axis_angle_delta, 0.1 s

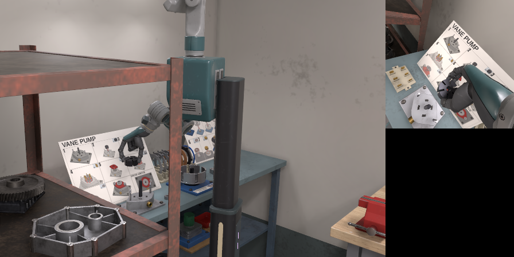R 296 32 193, -3 13 -99, 100 9 -2, 47, tips 15 16 124, 25 78 125, 6 78 125, -10 43 56, -22 42 51. Base. Camera -485 1477 706, 33 -92 -23, -94 -35 3

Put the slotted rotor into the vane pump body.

position: -3.1 0.5 -2.7; rotation: 0.91 -0.10 -0.40 3.7; gripper: 3.3; thumb: 0.4 4.3 -1.4; index: -0.3 -2.3 -0.5; middle: 0.0 -2.2 -0.7; ring: 0.0 0.0 0.0; little: 0.0 0.0 0.0
